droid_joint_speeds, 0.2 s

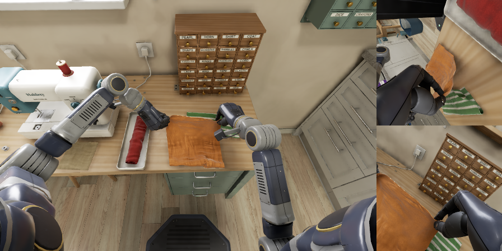R joints 64 5 -70 115 15 -59 -1, 497 -117 377, 32 21 -92, 92 17 36, 0, tips 12 42 124, 17 51 126, 7 45 63, -11 43 56, -22 42 51. L joints 42 57 -76 79 93 -81 -160, 512 88 360, 51 -60 -62, 85 26 45, 0, tips 15 -40 123, 17 -54 124, 6 -45 63, -10 -43 56, -22 -42 51. Torso joints 586. Base. Head 0 55. Camera 105 1 904, 57 0 -82, 0 -100 0

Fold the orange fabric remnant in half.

[0.01, -0.11, -0.01, -0.05, -0.12, 0.15, -0.07, 1.00, 0.000, 0.000, 0.000, 0.000, 0.000, 0.000, 0.000, 0.000, 0.000, 0.000, 0.000, 0.000, 0.000, 0.000, 0.000, -0.03, 0.00, 0.01, -0.07, 0.00, 0.01, -0.05, 1.00, 0.000, 0.000, 0.000, 0.000, 0.000, 0.000, 0.000, 0.000, 0.000, 0.000, 0.000, 0.000, 0.000, 0.000, 0.000, 0.000, 0.000, 0.000, 0.00, 0.00, 0.00]
